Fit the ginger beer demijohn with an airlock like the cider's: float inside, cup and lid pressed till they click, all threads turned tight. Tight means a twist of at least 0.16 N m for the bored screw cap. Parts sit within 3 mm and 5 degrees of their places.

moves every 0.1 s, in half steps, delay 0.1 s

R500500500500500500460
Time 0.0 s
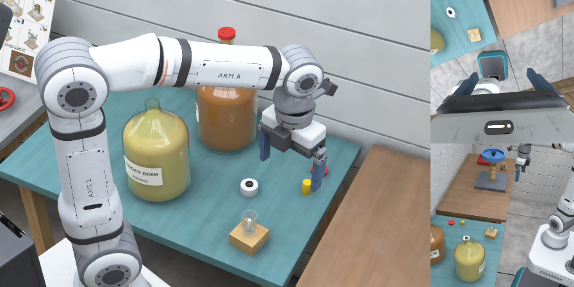C542 R536732489500600500573500432110e449656460

R498508510500494500460
R496522526500486500460
R493538546500476502464
R492552560500466502500
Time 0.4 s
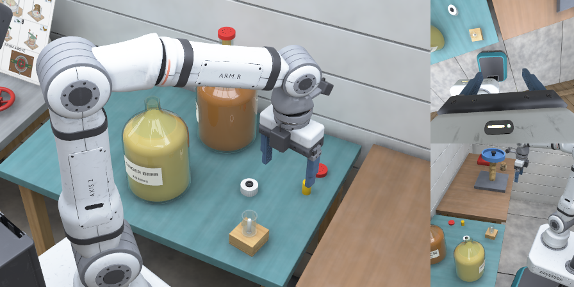C542 R535737494500600500580500440080e451656461

R490558568500462500500
R490560570500462500500
R490560570502462500500
R490560568502462500500
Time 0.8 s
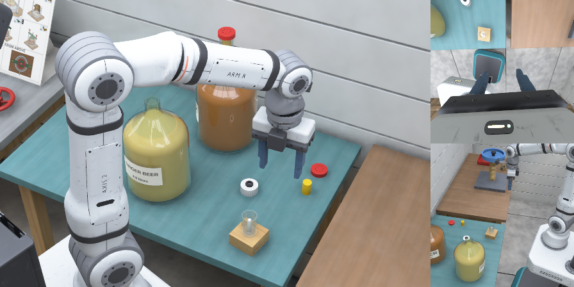C542 R533750509500600499594500465062e459656466

R490560568502462500500
R490560568502462500500
R490560568500462500500
R488560567500462498500
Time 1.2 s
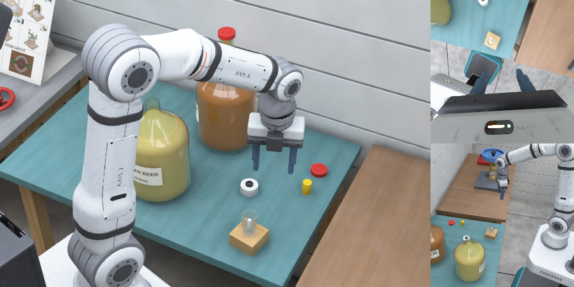C542 R531764524499600499600500494062e468658475

R490562568502462499500
R491562566502462500500
R491562566502462500500
R490560568502462500500
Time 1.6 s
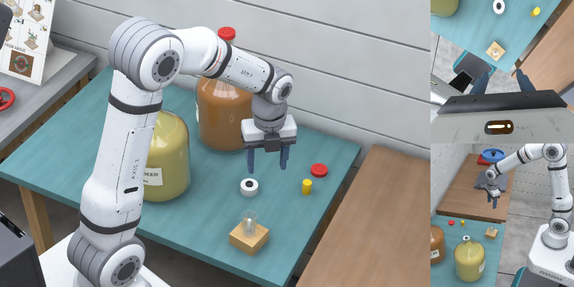C542 R528777539500600500597500523062e476662487

R490560568500462500500
R490560568500462500500
R490560570502462500500
R490558570502462500500
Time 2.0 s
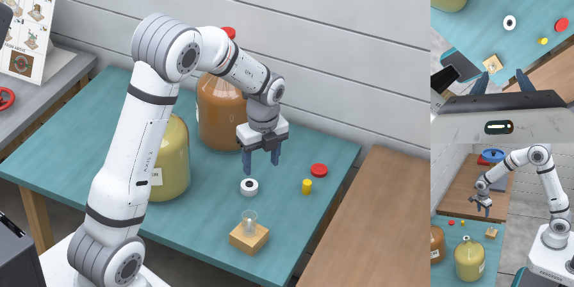C542 R526791554500600499586500550062e483670501

R490558570502462500500
R490558570502462500500
R490560568500462500500
R491562566500462498500
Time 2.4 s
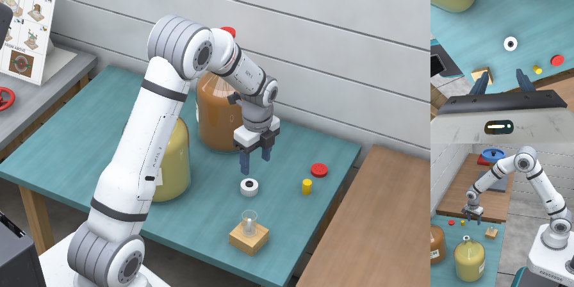C542 R524804570500600499568501573062e487680515

R491562555502464499500
R495558540502470500500
R496546524502480500500
R497534512
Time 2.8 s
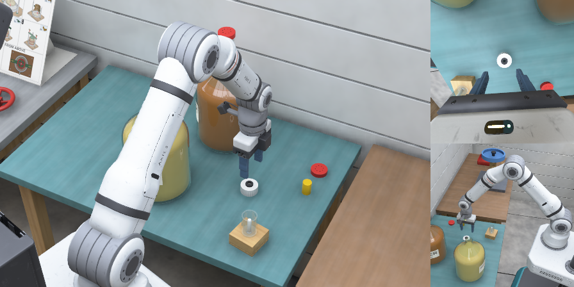C542 R523817579500600500550500587062e490690525

R499520504500498500500
hold
hold
hold
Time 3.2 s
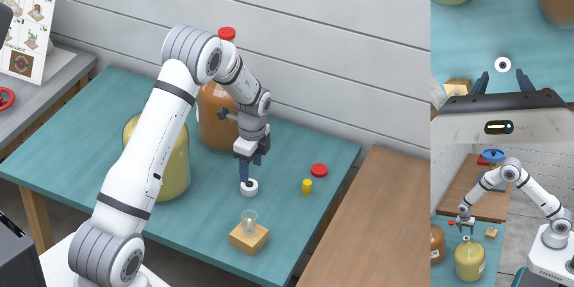C542 R522819580500600500549500587062e490691527

hold
hold
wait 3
R500518502
R497538503
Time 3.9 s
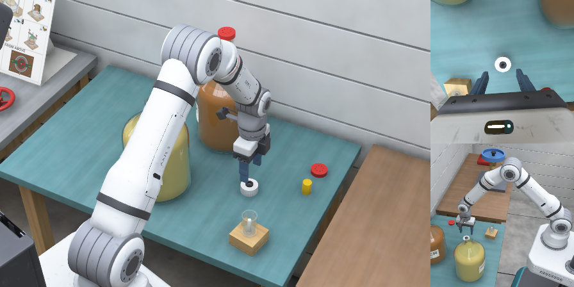C542 R522821580500600500549500587062e491692527

R497552505
R497554503
R498548501
R500536502
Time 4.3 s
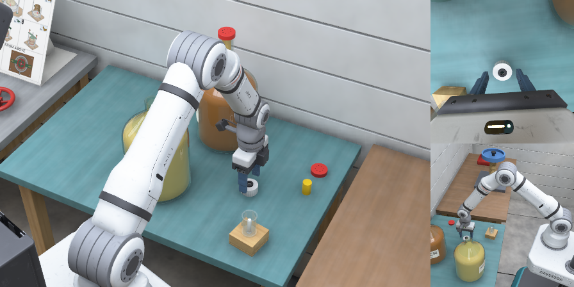C542 R522832581500600500549500587062e493699532

R500522500
R500512500
R500506498
hold
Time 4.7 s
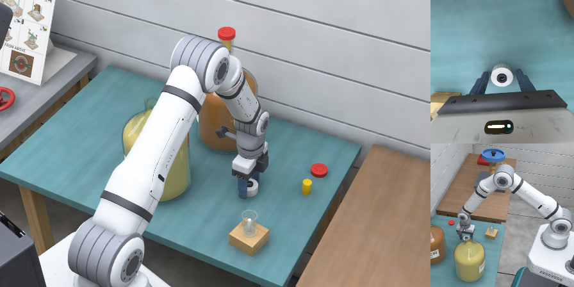C542 R522836581500600500549500587062e494702533

hold
hold
R500498500500500500479
hold
hold
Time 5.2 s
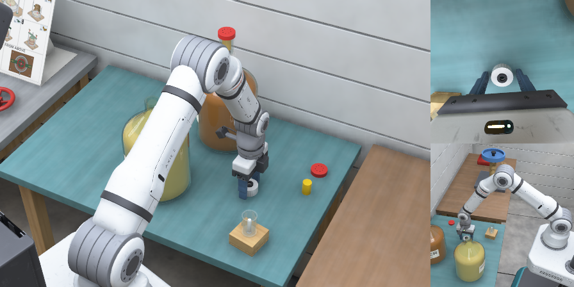C542 R522835580500600500549500587054e494702533

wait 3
R500500500500500500495
hold
hold
R498480500500496500500
R496456499500488500500
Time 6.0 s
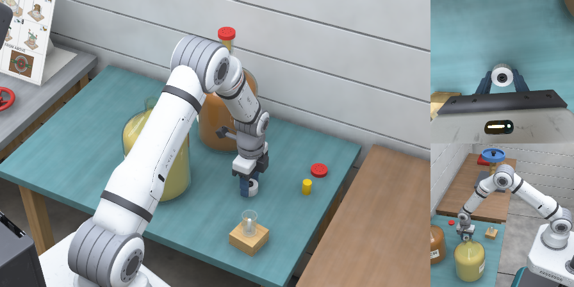C542 R522835580500600500549500587045e493701533

R488440499500478500500
R478434499500468500500
R470434497500462500500
R466434496500462500500
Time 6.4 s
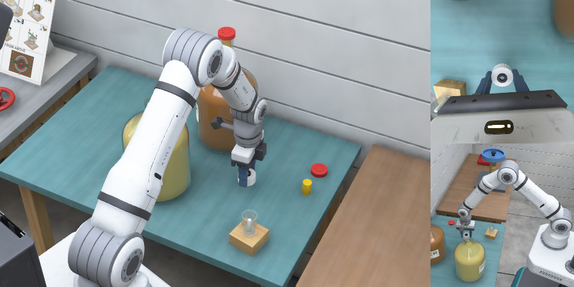C542 R518822580500600500531500595045e488691527

R462436495500462502500
R460438495500462502500
R460438495500462500500
R463436493500462500500
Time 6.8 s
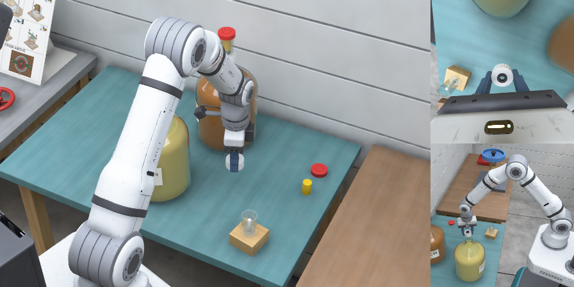C542 R510808579500600500503500600045e480681521

R463436493500462500500
R465436492500462502500
R465436492500462502500
R467436492500464500500
